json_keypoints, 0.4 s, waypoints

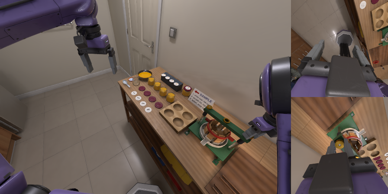R 402 -457 233, 0 0 -100, -19 98 0, 29. L 494 228 482, 0 0 -100, 0 -100 0, 94. Base. Camera 131 9 708, 70 8 -71, 11 -99 0
{"right": {"points": [402.7, -456.4, 352.9, 406.9, -480.6, 232.9, 397.4, -432.5, 232.8]}, "left": {"points": [493.5, 227.6, 602.4, 493.6, 170.6, 482.3, 493.5, 284.6, 482.4]}, "base": [0.0, 0.0, 0.000]}

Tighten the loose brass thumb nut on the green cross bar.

{"right": {"points": [402.6, -455.1, 352.5, 429.7, -471.8, 232.4, 374.8, -438.9, 232.5]}, "left": {"points": [493.8, 227.8, 602.3, 493.8, 170.8, 482.3, 493.8, 284.8, 482.3]}}
